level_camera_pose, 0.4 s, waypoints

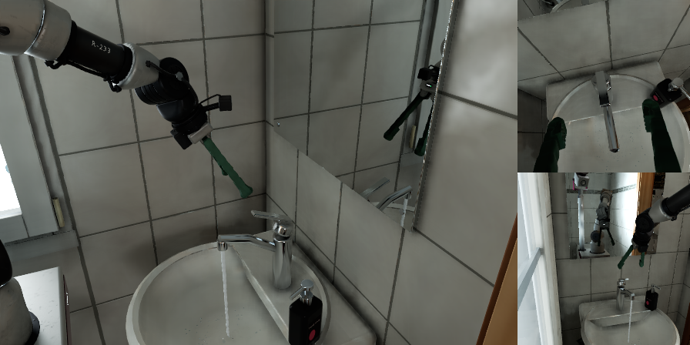R -54 418 789, 46 86 20, 41 -1 -91, 96. Camera 1596, -1 45 89, 100 1 0
R487605447546586520541499409096

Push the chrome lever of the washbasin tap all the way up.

done
